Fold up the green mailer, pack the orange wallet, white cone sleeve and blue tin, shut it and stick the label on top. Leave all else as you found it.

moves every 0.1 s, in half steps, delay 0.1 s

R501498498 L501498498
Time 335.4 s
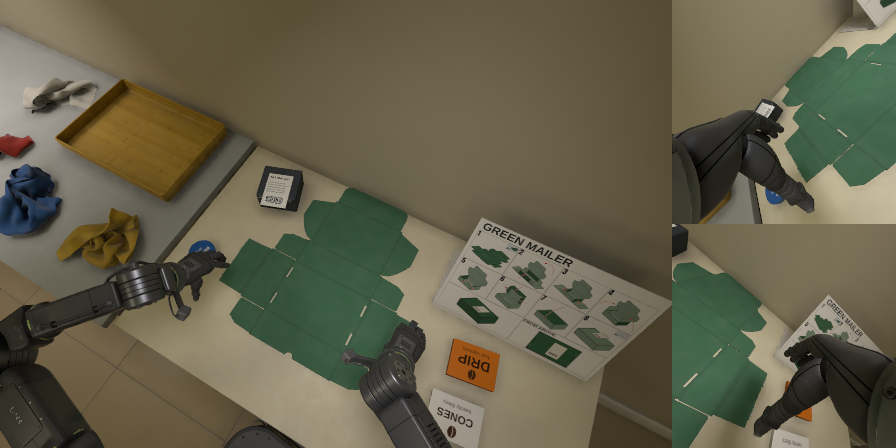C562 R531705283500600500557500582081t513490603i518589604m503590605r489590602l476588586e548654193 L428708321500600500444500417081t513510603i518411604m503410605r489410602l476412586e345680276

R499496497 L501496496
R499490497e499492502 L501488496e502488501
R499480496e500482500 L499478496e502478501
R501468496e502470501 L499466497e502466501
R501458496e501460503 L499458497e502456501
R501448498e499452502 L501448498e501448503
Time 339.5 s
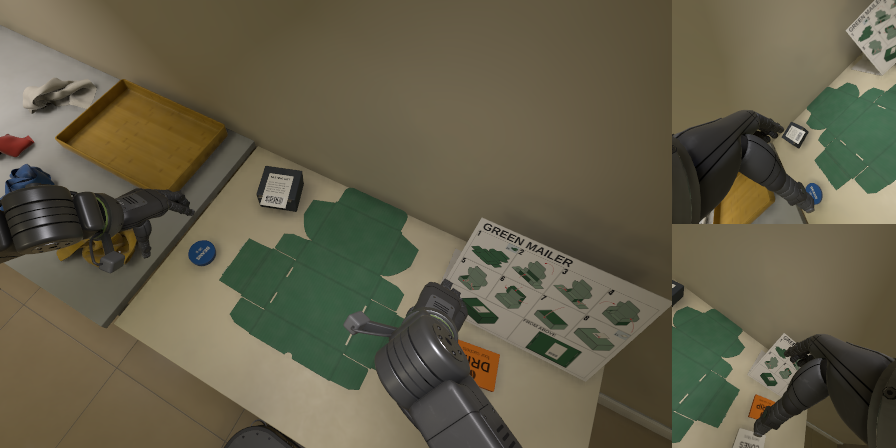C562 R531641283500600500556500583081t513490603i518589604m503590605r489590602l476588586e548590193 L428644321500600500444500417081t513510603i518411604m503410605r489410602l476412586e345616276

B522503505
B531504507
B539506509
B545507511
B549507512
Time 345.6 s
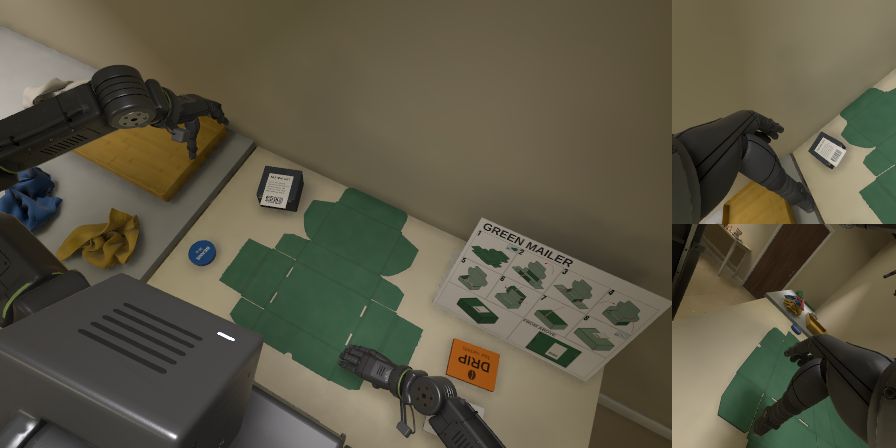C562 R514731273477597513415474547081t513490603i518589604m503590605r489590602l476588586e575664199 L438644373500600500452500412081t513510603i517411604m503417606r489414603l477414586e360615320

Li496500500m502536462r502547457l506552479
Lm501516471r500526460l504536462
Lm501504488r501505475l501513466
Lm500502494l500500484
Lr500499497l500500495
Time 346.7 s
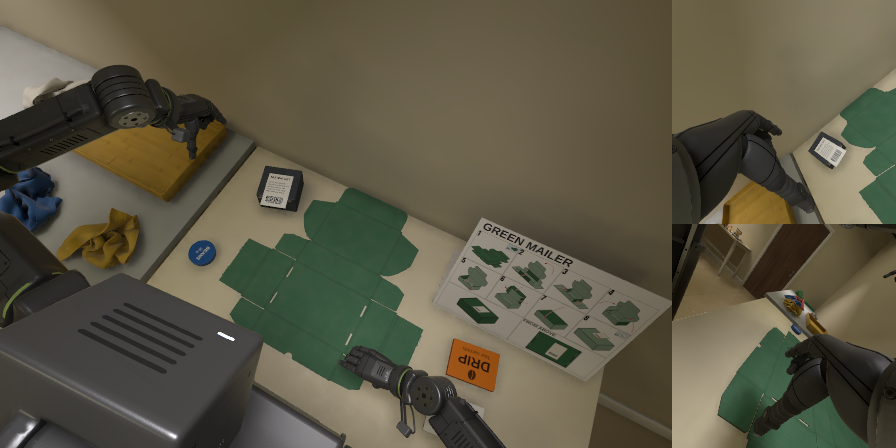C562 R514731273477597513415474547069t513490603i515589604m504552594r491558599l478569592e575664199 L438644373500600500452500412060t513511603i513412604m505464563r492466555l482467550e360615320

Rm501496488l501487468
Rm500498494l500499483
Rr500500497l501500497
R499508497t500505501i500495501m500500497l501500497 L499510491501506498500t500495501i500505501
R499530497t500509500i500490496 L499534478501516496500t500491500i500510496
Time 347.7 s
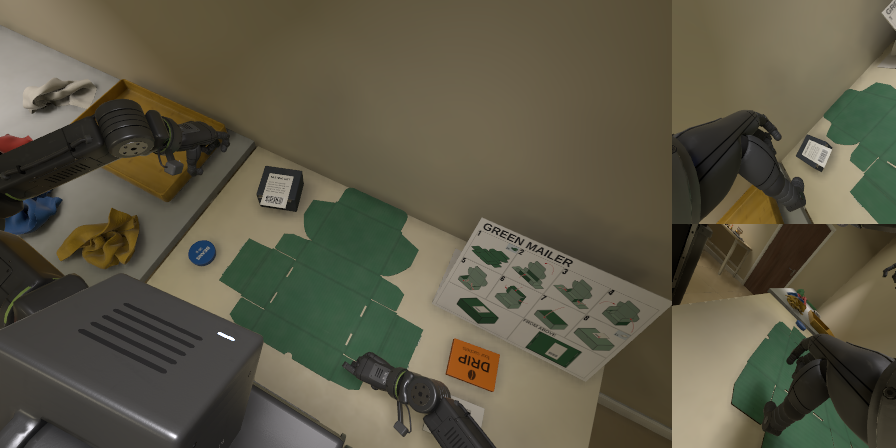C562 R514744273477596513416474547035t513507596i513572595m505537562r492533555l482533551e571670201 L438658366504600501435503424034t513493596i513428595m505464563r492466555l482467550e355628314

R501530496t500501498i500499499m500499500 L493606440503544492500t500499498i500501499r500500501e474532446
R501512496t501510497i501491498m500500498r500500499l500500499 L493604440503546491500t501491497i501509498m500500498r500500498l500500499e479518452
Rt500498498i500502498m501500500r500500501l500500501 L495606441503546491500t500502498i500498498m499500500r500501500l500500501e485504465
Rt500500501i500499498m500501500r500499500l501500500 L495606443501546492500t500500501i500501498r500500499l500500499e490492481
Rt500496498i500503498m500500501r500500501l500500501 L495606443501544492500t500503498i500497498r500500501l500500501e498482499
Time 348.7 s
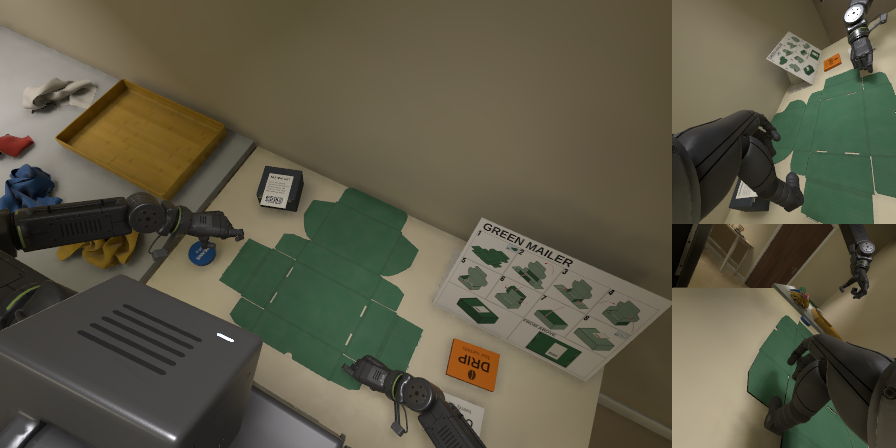C562 R514751273477597513415474547031t512510591i513569592m505537562r492534555l482533550e569674202 L436705341516599497403515483031t513491591i513431592m505464562r492466555l482467550e350631307

L495606443503546491500
L494606445505544491500e547532561
L495606443505546493500e545554547
L496606444503546492500e539570533
L498606440503546491500e538584520
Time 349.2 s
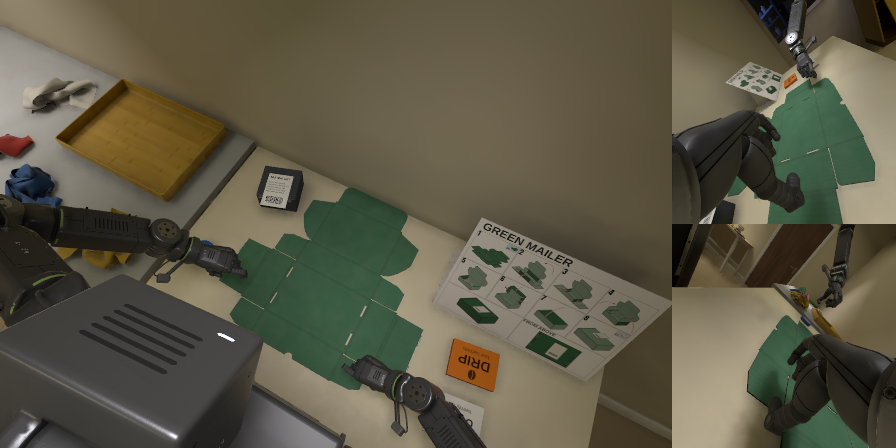C562 R514751273477597513415474547031t512509591i513569592m505537562r492534555l482533550e569675202 L435729329520598493404521517032t513491591i513431592m505464562r492466555l482467550e359636320

L495600441501542492500e535586508
L494586449503536492500e528576499
L496562463501526496500e521556495
L497534478
hold
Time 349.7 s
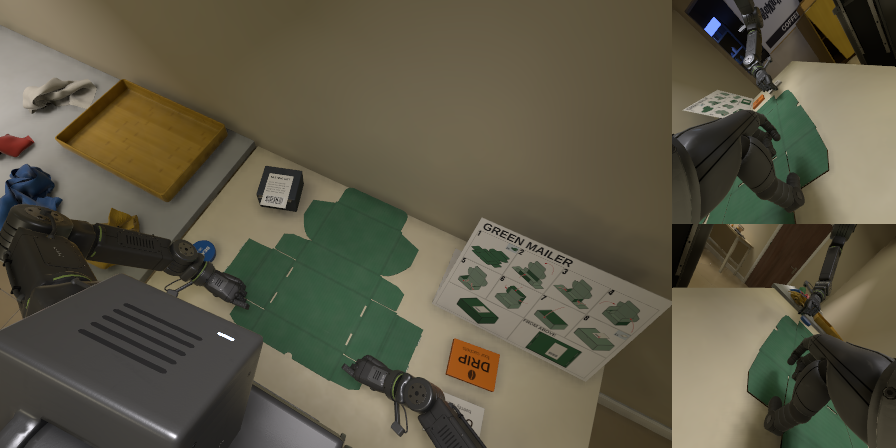C562 R514751273477597513415474547031t512509591i513569592m505537562r492534555l482533550e569674202 L435749318523596488414526545032t513491591i513431592m505464562r492466555l482467550e366653322

hold
hold
hold
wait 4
R498518499 L501516496
R496534501498502499500 L501534496e511532493
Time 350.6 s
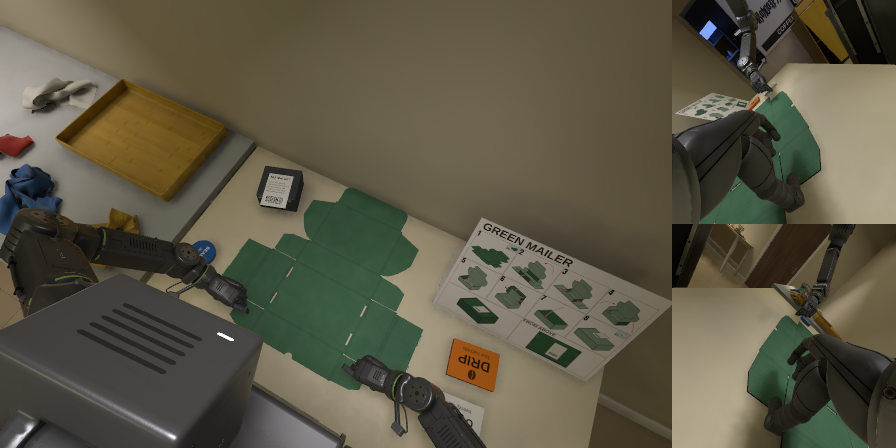C562 R514751273477597513415474547031t512509591i513569592m505537562r492534555l482533550e569674202 L435751317523597487415526547032t513491591i513431592m505464562r492466555l482467550e367654322

R496540501 L501540496e510538489
R498532499 L501532498e508532488
R499518497 L501518498
hold
L499502497502502501500
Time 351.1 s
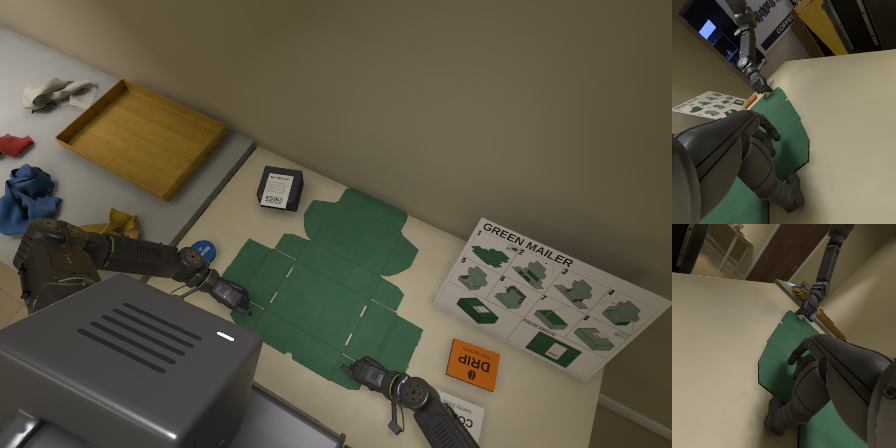C562 R513757273478597512416475548031t512509591i513569592m505537562r492534555l482533550e566678203 L435757317523597487415526547032t513491591i513431592m505464562r492466555l482467550e369660320

hold
Rt501499500
R498502499 L501502498
R490500503 L508500494
R485498507 L514498490
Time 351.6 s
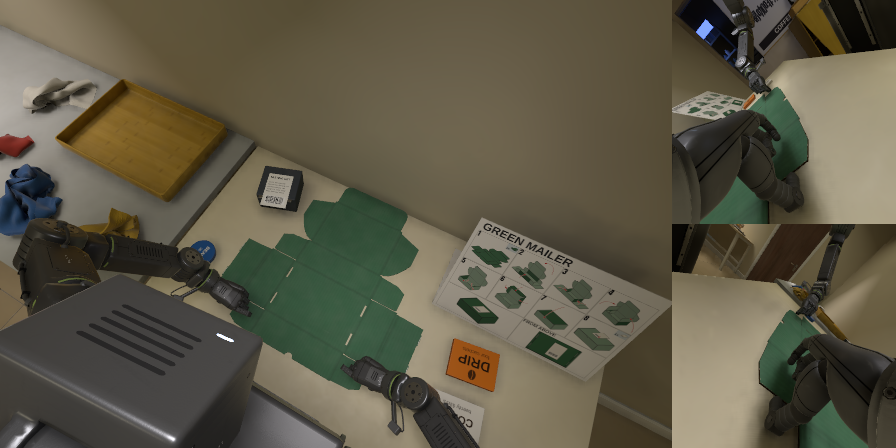C562 R513758273478597512416475548031t512509591i513569592m505537562r492534555l482533550e566678203 L435757317522597488416525548031t513491591i513431592m505464562r492466555l482467550e369660320

R485494507t501499500 L514492490
R490486503 L508486494e492498493
R493472502 L506472496t500499500e486488493
R491460501 L507460492t499498500e484478498
R488452504 L512452489e486470504
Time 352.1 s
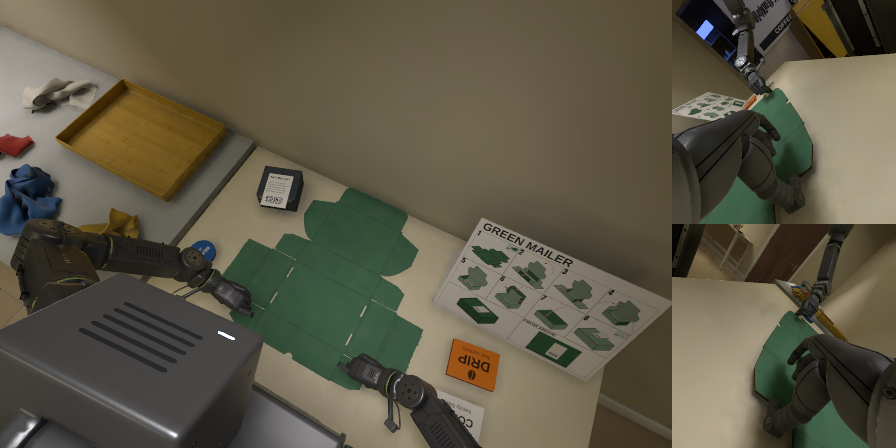C562 R511755274478597512416475548034t513507591i513569592m505537562r492534555l482533550e566678204 L437755316522597488416525547033t514493592i513431592m505464562r492466555l482467550e368660320

R483452507t500503500 L517452489
R477454511t500503499 L524454487t499497499
R472458513t499504499 L527458484
R467462516 L533462480499500497500
R464466517t499504499 L535466478t499496499
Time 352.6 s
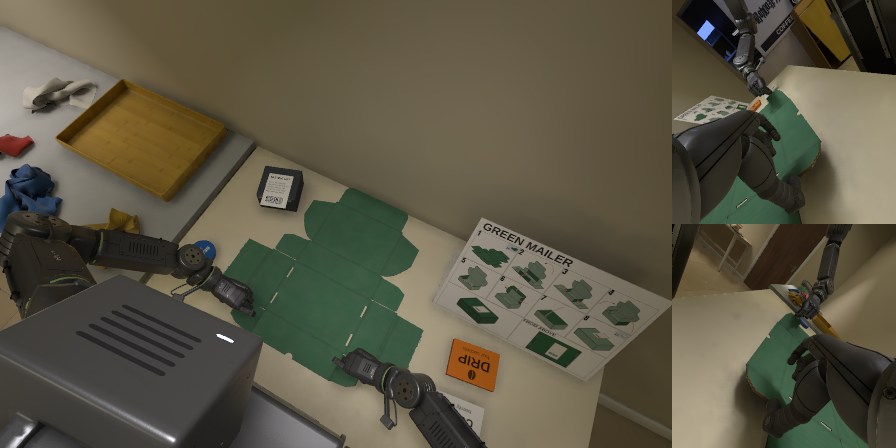C562 R508745276478597512416475548034t514507591i513569592m505537562r492534555l482533550e569675204 L440745313522597488416525547032t513492591i513431592m505464562r492466555l482467550e365654321

R461472520t499504499 L540472476
R458478523 L543478475t499497499
R455484525 L545484473
R455490525 L545488473t499500500
R453494526 L545494473
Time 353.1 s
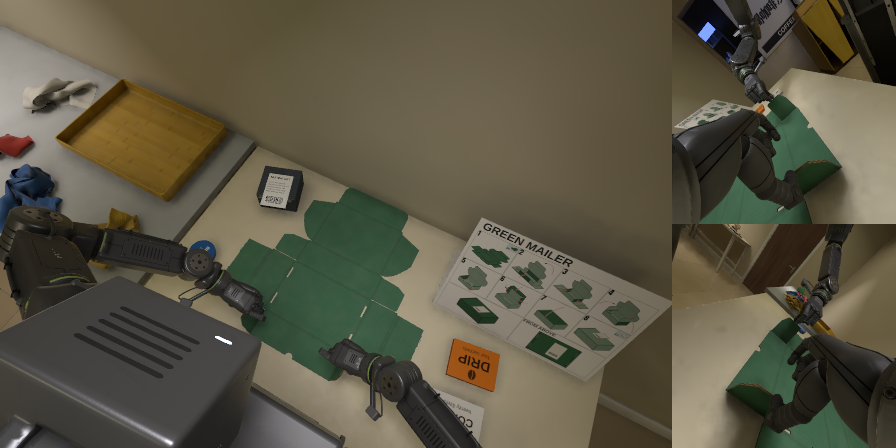C562 R500739281478597512416475548029t513512590i513569592m505537562r492534555l482533550e568677208 L449739309522597488416525547028t512488590i513431592m505464562r492466555l482467550e366652322

R453500524t499498501 L545500473t500502501e531516521
R455506525 L545506475
R458512523501500503500t499497501 L545512475t500503501
R463524521504500506500t499496501 L540524478498500495500t500504501
R468538518507500511500 L534536480495500490500t499505501
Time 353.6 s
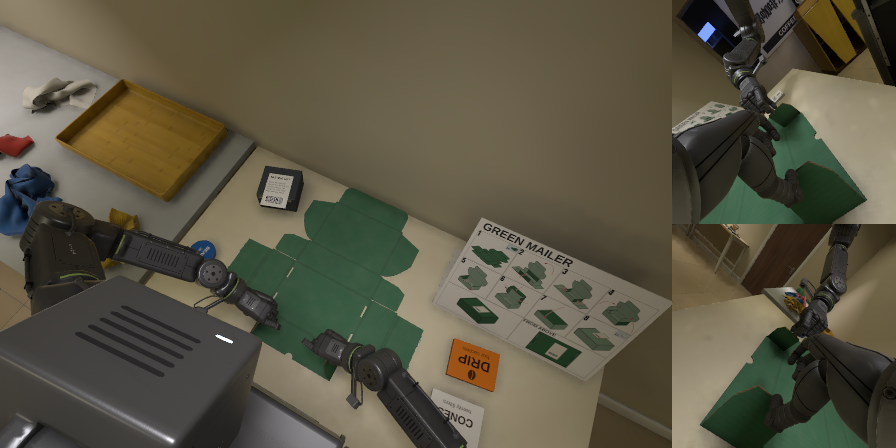C562 R490739286477597512416474548029t513512591i513569592m505537562r492534555l482533550e562684213 L458739303523597488416526547028t513487591i513431592m505464562r492466555l482467550e373656327

R472550513508500513500t500496500 L527548482493500485500t499505500
R475554510509500516500t500498500 L522554485491500484500
R483558505508500513500t500499500 L515558486493498485500
R490554503509500512500 L510554491494498487500
R497538501t501501500 L504538495t501499500
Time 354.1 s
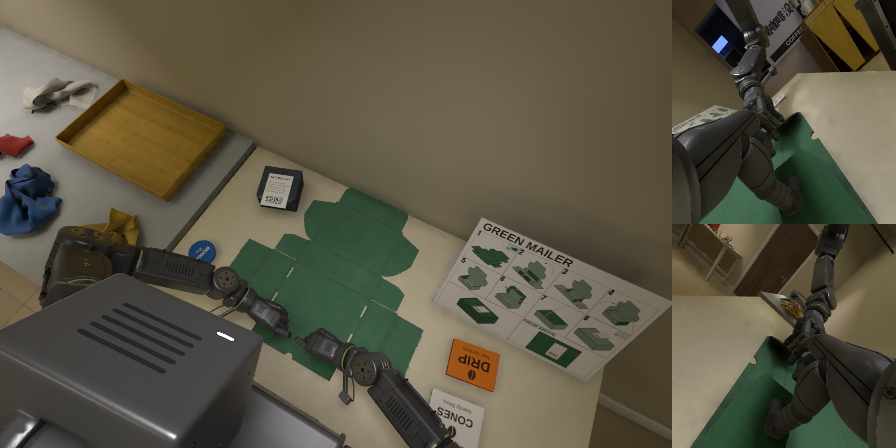C562 R484751289468593517419464546034t512507591i513569592m505537562r492534556l482533550e557689217 L464750300532593482419537546034t512493591i513431592m505464562r492466555l482467550e376669321

R500516500 L501516498
R506482494498500495500 L493482502504500506500t501499500
R517454487493500489500t500501500 L483452507507500511500t501499500e485446537
R538432475491500484500 L461432520509500516500t501499500e473414548
R559424465490500481500 L439426534510500519500
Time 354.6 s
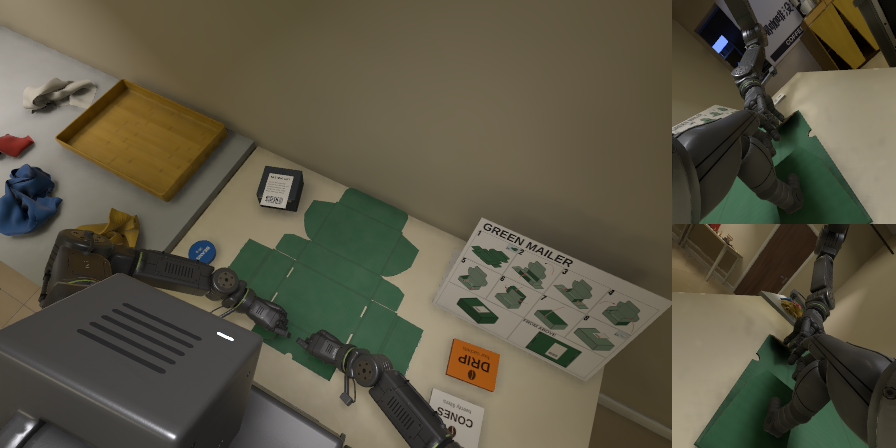C562 R486749288469594516418465546032t513508591i513569592m505537562r492534556l482533550e557688217 L462749301531594483418535546032t513492591i513431592m505464562r492466555l482467550e376670320

R580434454493500485500 L421434544507500515500t500499500
R594448448 L407448552
R606466450497504497500 L405466564501498504500
R612478465498506499500 L412480577500496500500
R609492498500508500500 L442492592500492500500
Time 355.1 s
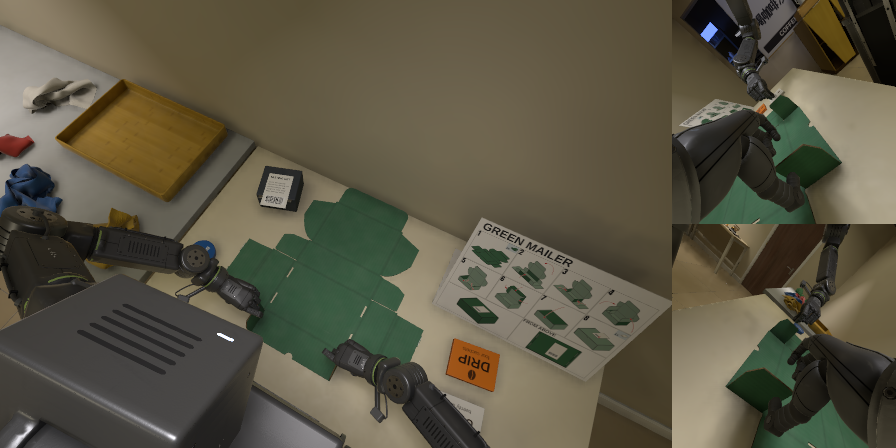C562 R505737279478597513416474548032t513509591i513569592m505537562r492534556l482533550e570674208 L444737313523597488415526546031t513491591i513431592m505464562r492466555l482467550e365651321

R602504536500508500500 L479502603500490500500
R586512570500510500500 L517510608500490500500
R572516591500510500500 L543516608500492500500e551536537
R562516602500510500500 L556518606502490501500
R560516606500508500500 L560518606502490501500
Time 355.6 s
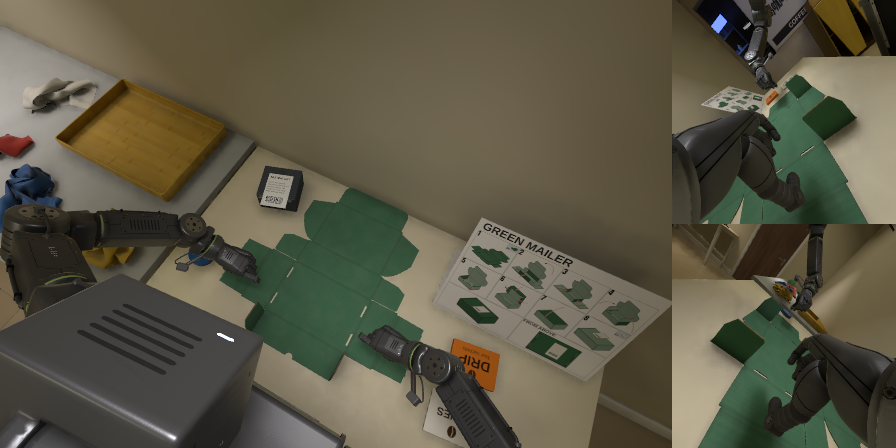C562 R525739290478597514420474554032t513509591i513569592m505537562r492534556l482533550e574670209 L443739335524596489413527541031t513491591i513431592m505464562r492466555l482467550e367652323

R558518605500508500500 L562518602502490501500
R557522603501510498500 L560522601502490501500
R553532601501510498500e473528590 L559532597502492501500
R549540596501510498500e467526594 L559540591502492501500
R540542580 L550540575502492501500
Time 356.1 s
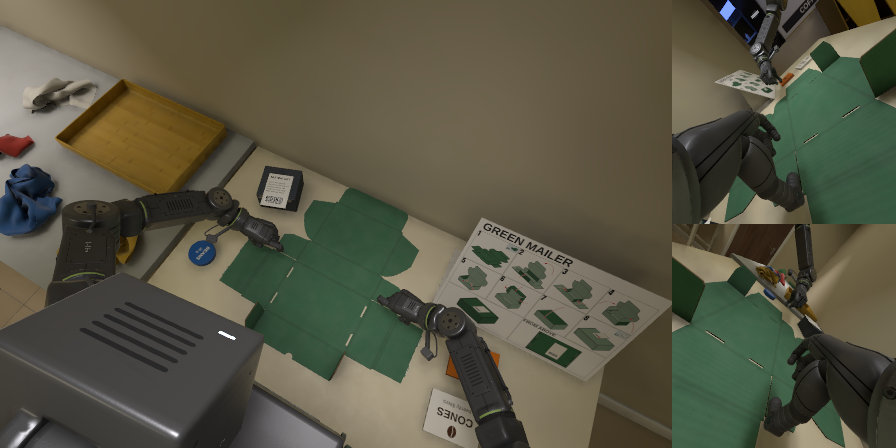C562 R537744314478597515424474559032t513509591i513569592m505537562r492534556l482533550e569678226 L456744358525596490410527535031t513491591i513431592m505464562r492466555l482467550e383662331

R529536561501506496500 L540534556
R518522534 L523522531
hold
hold
hold
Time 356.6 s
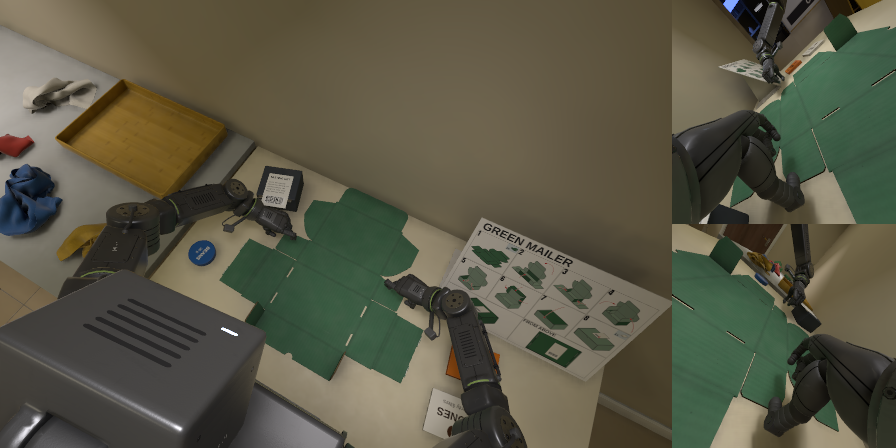C562 R542750324480597516425474561032t513509591i513569592m505537562r492534556l482533550e563681239 L463750368525596491409526532031t513491591i513431592m505464562r492466555l482467550e399669334

hold
R498516499 L501516498500498500500
R498532499502500501500 L503532499499498502500
R496540499 L505540498
R494536500 L506536496
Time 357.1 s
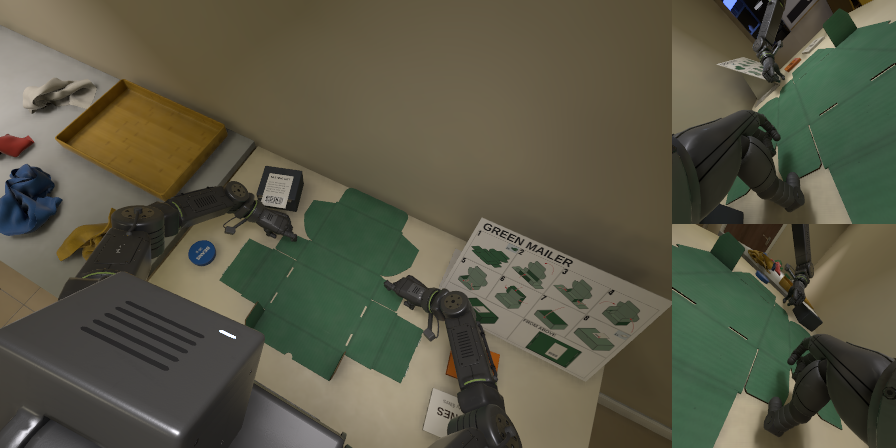C562 R542754324480597516425474561032t513509591i513569592m505537562r492534556l482533550e562682240 L463754368524597491409526531031t513491591i513431592m505464562r492466555l482467550e401671333

R488522504 L510522491
R485508505 L515508488
R488494504 L512496489
R491486501 L507486492
R493472502 L506472494
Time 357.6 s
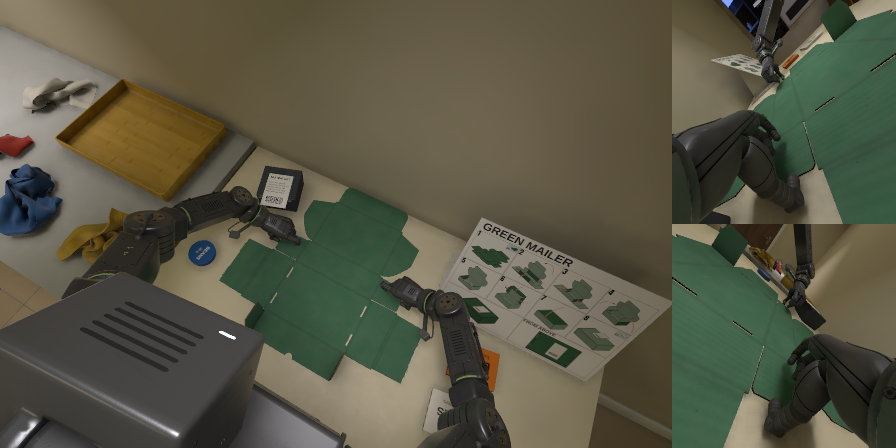C562 R540757325480597516425474561033t512508591i513569592m505537562r492534556l482533550e558684243 L465757367524597492408525531032t513492591i513431592m505464562r492466555l482467550e405674332

R490460503 L509458493
R485452505t501503499 L512452489t500498499
R480452508 L517450487
R475454510e518482502 L522454485t500497499
R472456513 L527456482
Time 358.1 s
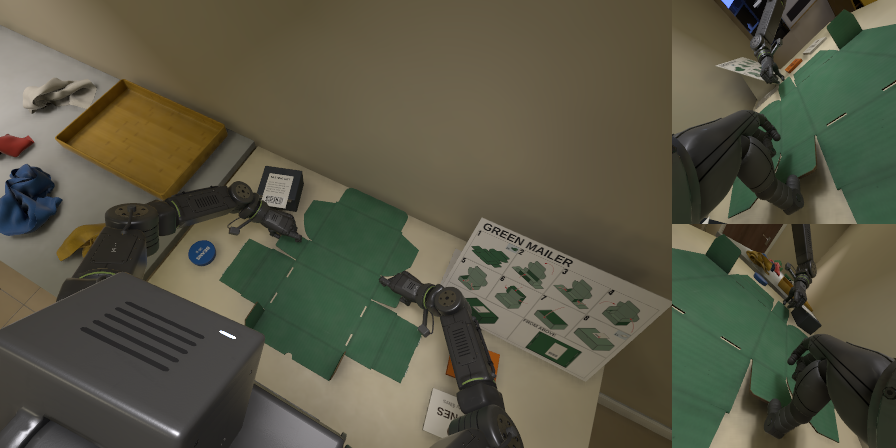C562 R539749326481597516425475561033t512507592i513569592m505537562r492534556l482533550e562682240 L467749366523597492408525531033t512493591i513431592m505464562r492466555l482467550e398669333

R467460516t501504499 L533460480
R464466519t501504499 L535466478t501497499
R459472522t501503499 L538472475t501497499
R456478523 L543478475
R456484523 L545484473
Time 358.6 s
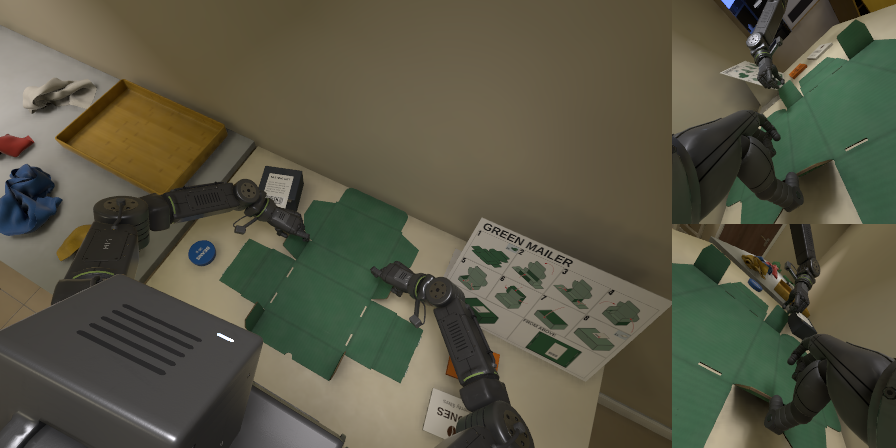C562 R532740330481597516425475561030t513511590i513569592m505537562r492534556l482533550e565679241 L474740362523597492408525531030t513490591i513431592m505464562r492466555l482467550e395665335

R454490522t501499500 L545490473e516496508
R453496524 L546496472e521500507
R453500524t501498500 L546500472t500502501e523504506
R456506523t501497501 L543506473e527510503
R457514521 L541512474499500497500t500503501e528514499
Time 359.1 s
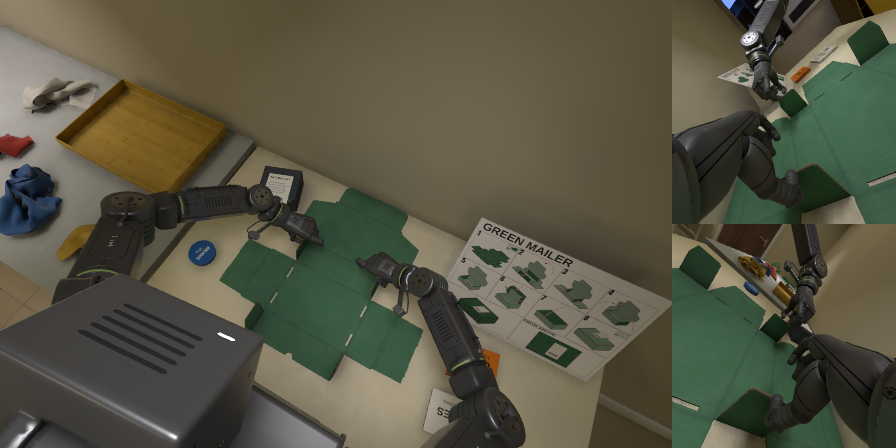C562 R522738335480597516425474561029t513512590i513569592m505537562r492534556l482533550e562679246 L483738357523597492408525531029t513488590i513431592m505464562r492466555l482467550e398664337

R462526518504500506500t501496501 L538526477498500493500t500504501
R465538515507500509500t500496500 L533538478496500488500t499504500
R473552512511500512500t500495500 L527550482495500485500t499505500
R477554511512500513500t500498500 L520554484495500483500
R483558507511500512500 L515558488497500484500
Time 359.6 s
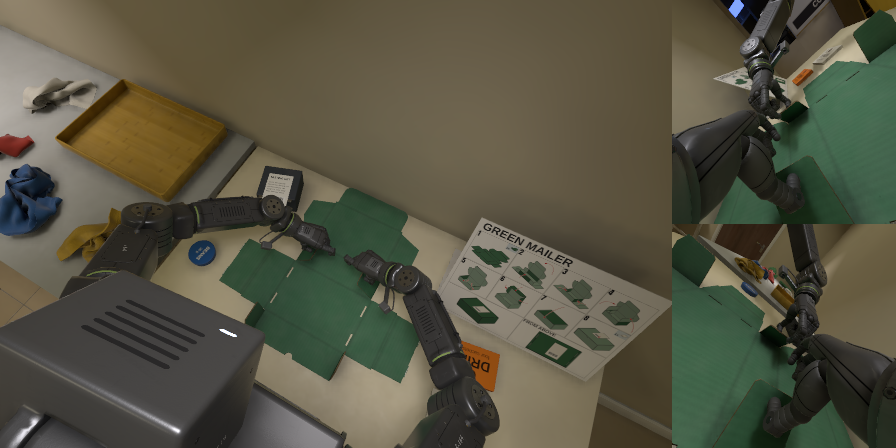C562 R515745340475595520426468560033t514508591i513569592m505537562r492534556l482533550e555684251 L491745353530595489410532531033t513493591i513431592m505464562r492466555l482467550e405670334

R487556502509502510500t499499500 L508556490496500486500
R492538499t499500500 L505538493t500499500
R499514497 L501514496499498497500
R508478494498500495500t500501500 L492478504502498505500
R521450488493500491500e558472484 L481450510506500513500t500499500e458454534
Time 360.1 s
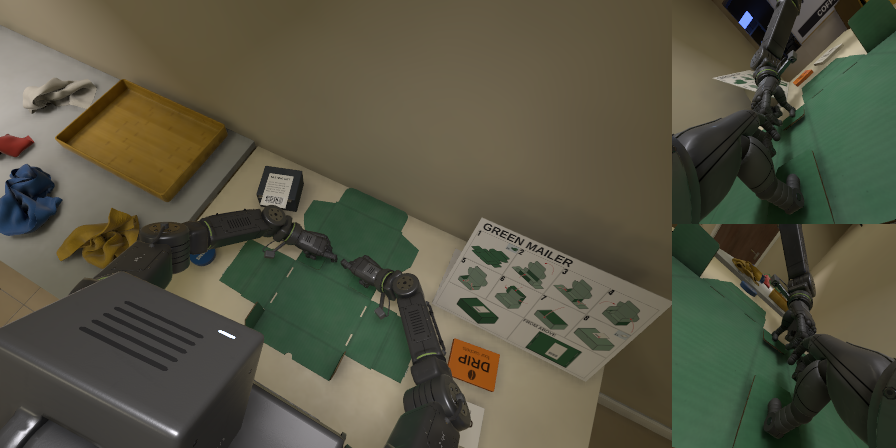C562 R512754341470592525429461559033t513507591i513569592m505537562r492534556l482533550e545689253 L493754351536592487413539530032t512492591i513431592m505464562r492466555l482467550e412679329

R545426473488500485500t500501500 L455426525508500520500e437428546
R566422457486500485500 L432422536507500522500e430420541
R588434444489500488500 L410432545e429432526
R599450435 L395450550502500507500
R601468423496498499500 L384468546
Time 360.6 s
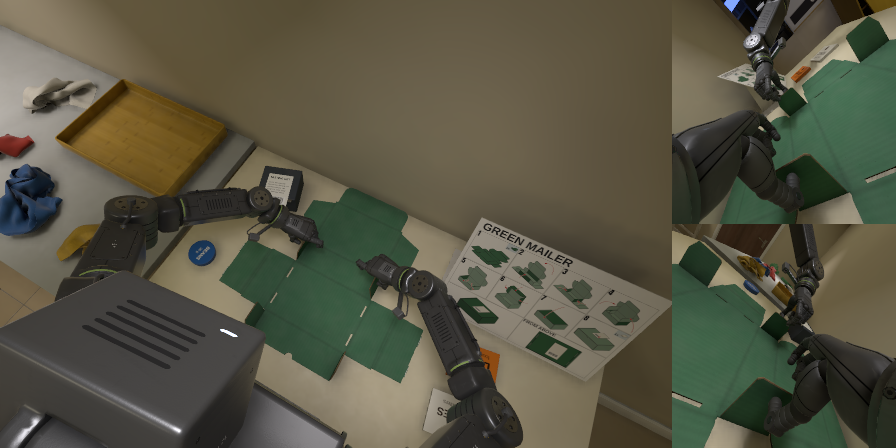C562 R526740333480596518426473561032t513509591i513569592m505537562r492534556l482533550e562680246 L480740359525596492409526531032t512491591i513431592m505464562r492466555l482467550e399666336

R594480412 L377482537499502502500
R576496397498496499500 L375496513499504502500
R557508384497494497500 L374508490501506504500e438478478
R537518375497492497500 L376518467502508505500
R524524371495490496500 L381524454502510507500
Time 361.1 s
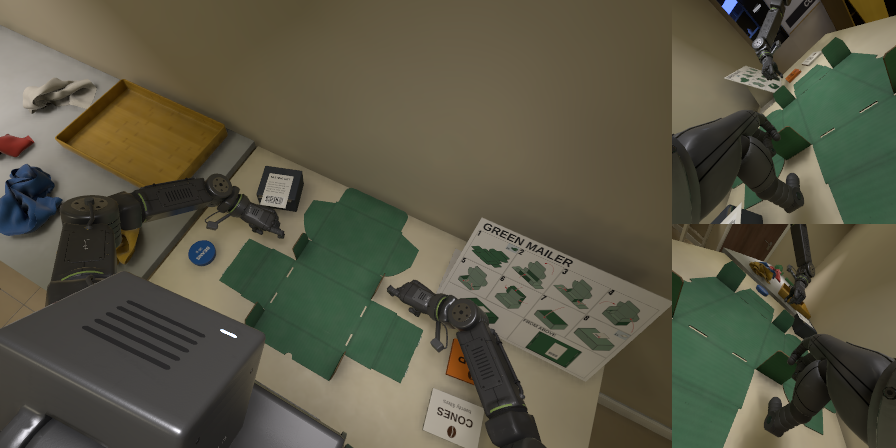C562 R543738313481597516424475560032t513509591i513569592m505537562r492534556l482533550e572674227 L453738363523597492409524533032t512491591i513431592m505464562r492466555l482467550e383660332

R515534374495488496500 L387532448502510507500
R511542385495490496500e506480434 L398540447501510504500
R505552413e497494459 L425552459
R500556445498496499500 L455556471499504502500
R497542473 L480542485
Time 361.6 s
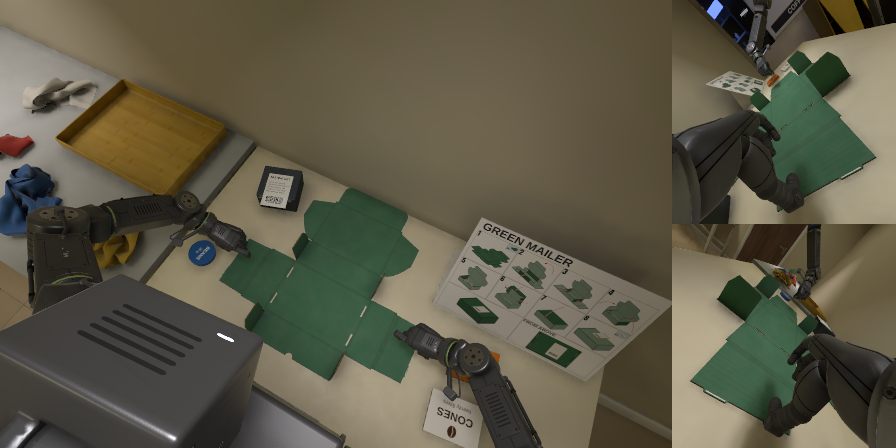C562 R546746289483598512420479556032t513509591i513569592m505537562r492534556l482533550e574670211 L431747353520598492411521539032t512491591i513431592m505464562r492466555l482467550e372657325

hold
R499506496
hold
hold
R499514497 L501514496502500501500
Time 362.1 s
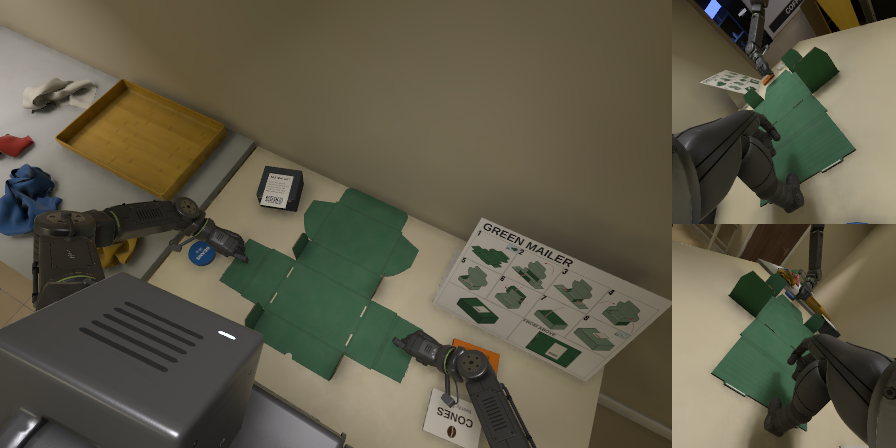C562 R546751287483598512419479555032t513509591i513569592m505537562r492534556l482533550e573672210 L430751352519598491411521540032t512491591i513431592m505464562r492466555l482467550e373660325

R499530497 L501530496
R496538499 L503538497
R494536500 L503536497
R488524504 L510524491
R485510507 L515510488
